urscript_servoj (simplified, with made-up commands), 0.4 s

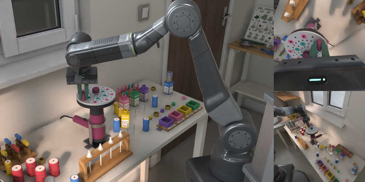R joints -68 36 69 -12 72 79, 373 485 251, 20 -3 -98, 14 99 0, 11. Torso joints 424. Base. Camera -715 583 831, 85 -24 -46, -26 -96 2
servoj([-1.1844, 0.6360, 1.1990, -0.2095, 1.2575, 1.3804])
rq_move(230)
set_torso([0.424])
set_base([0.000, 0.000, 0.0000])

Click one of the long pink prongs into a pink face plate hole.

servoj([-1.1852, 0.6370, 1.1942, -0.2099, 1.2646, 1.3808])
rq_move(195)
